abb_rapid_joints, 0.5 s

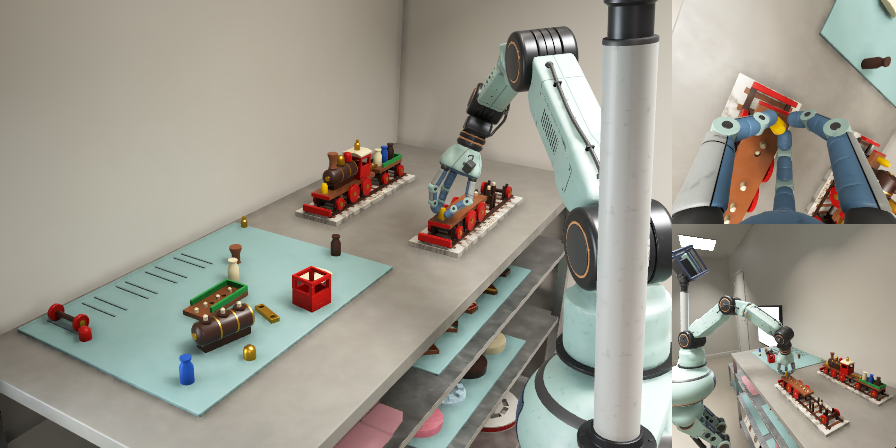R joints 52 47 70 30 70 -66, 426 -406 93, 21 34 -91, 98 -3 21, 16, tips 0 -17 146, 12 7 145, -15 9 147. Torso joints 286. Base. Camera -183 981 683, 50 -78 -39, -84 -54 1
MoveAbsJ [51.9,47.4,70.1,29.9,69.9,-65.9], vmax, fine, tool0;
g_MoveTo 16.1;
Set_thumb [0.0,-17.2,146.1];
Set_index [11.7,6.7,145.0];
Set_middle [-14.6,9.4,146.5];
Set_torso [286.2];
Set_base [0.0,0.0,0.0];

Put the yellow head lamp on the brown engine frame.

MoveAbsJ [51.8,47.8,70.3,30.0,69.4,-66.1], vmax, fine, tool0;
g_MoveTo 13.9;
Set_thumb [0.0,-16.2,146.1];
Set_index [11.5,6.5,144.8];
Set_middle [-13.6,8.4,146.0];
